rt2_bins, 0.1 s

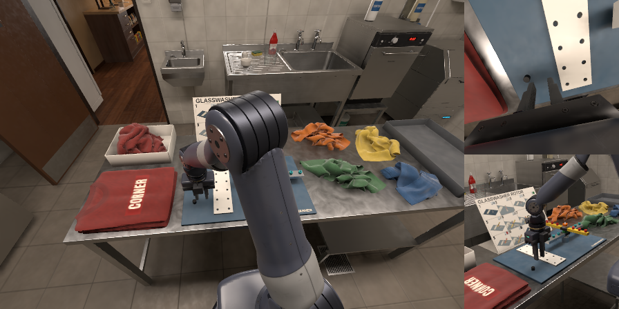R 441 224 68, 0 -1 -100, 0 -100 1, 27. Base. Head -6 45. Camera 22 147 705, 70 -7 -71, -10 -100 0

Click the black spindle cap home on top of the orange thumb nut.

0 130 136 124 128 128 128 194 128 128 128 128 128
